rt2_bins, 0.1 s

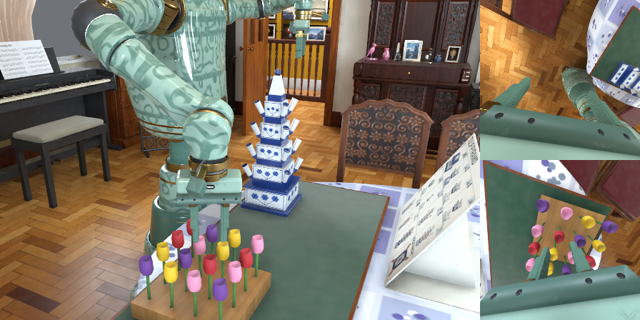R 312 -623 185, -2 2 -100, -95 -33 1, 39. L 346 340 422, 0 0 -100, 1 -100 0, 110. Base. Camera 531 -1237 568, -24 91 -34, 97 26 1

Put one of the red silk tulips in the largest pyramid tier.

0 128 127 124 128 128 128 164 128 128 128 128 128 128 0 128 128 128
